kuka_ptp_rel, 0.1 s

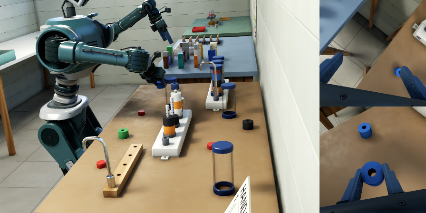R joints 80 2 -103 104 -136 45 50, 349 210 72, 23 67 -70, 95 -32 0, 37. L joints 140 106 -112 121 -104 101 39, 345 504 234, 37 18 -91, 44 -90 0, 110. Torso joints 417. Base. Camera 753 -1750 588, -20 93 -30, 98 18 -8

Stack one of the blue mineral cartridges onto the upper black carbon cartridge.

R: PTP_REL {A1 1.61, A2 2.98, A3 1.51, A4 3.92, A5 0.55, A6 2.70, A7 2.05}
R: GRIP(30.7)
